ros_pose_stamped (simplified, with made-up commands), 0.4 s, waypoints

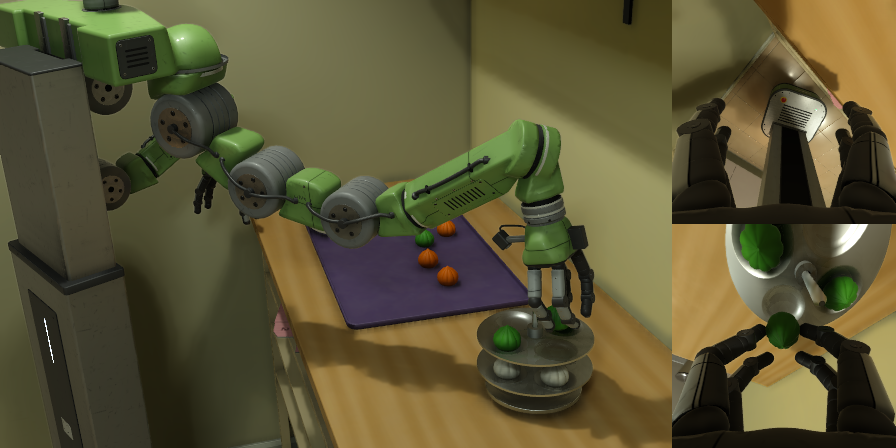R 330 -800 1015, 7 -25 -96, 96 27 0, 35, tips 19 -26 146, 18 25 146, -18 21 146, -18 -21 145. L 344 193 901, 0 0 -100, 31 -95 0, 126, tips 18 74 147, 18 -74 147, -18 -74 147, -18 74 147. Base. Camera -632 -1531 1663, 55 74 -38, 78 -62 -6
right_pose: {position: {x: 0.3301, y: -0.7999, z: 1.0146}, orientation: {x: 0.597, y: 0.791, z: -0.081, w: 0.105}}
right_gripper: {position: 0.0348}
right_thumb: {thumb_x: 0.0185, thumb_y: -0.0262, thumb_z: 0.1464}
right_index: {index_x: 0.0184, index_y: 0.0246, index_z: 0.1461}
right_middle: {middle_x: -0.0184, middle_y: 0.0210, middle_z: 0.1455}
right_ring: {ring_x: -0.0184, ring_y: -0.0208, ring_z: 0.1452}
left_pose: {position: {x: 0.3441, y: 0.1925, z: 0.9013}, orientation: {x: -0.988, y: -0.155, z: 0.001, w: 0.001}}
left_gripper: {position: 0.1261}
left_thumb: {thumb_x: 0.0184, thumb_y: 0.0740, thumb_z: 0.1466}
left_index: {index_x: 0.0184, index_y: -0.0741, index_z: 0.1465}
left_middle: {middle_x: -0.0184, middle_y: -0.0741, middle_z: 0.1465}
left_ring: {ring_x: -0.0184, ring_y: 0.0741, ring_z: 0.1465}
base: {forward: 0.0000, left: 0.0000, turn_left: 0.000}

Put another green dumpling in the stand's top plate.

right_pose: {position: {x: 0.3310, y: -0.7990, z: 0.9835}, orientation: {x: 0.598, y: 0.791, z: -0.077, w: 0.103}}
right_gripper: {position: 0.0203}
right_thumb: {thumb_x: 0.0185, thumb_y: -0.0231, thumb_z: 0.1460}
right_index: {index_x: 0.0184, index_y: 0.0198, index_z: 0.1451}
right_middle: {middle_x: -0.0184, middle_y: 0.0213, middle_z: 0.1456}
right_ring: {ring_x: -0.0184, ring_y: -0.0207, ring_z: 0.1453}
left_pose: {position: {x: 0.3442, y: 0.1925, z: 0.9013}, orientation: {x: -0.988, y: -0.155, z: 0.002, w: 0.000}}
